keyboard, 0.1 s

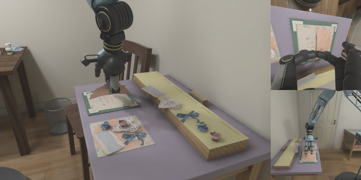R -94 305 686, -12 94 33, -33 -35 88, 0, tips 0 -11 157, 30 94 177, 0 8 161, -30 94 176. Base. Camera 373, 0 42 91, 100 -1 0

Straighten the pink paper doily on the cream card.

-
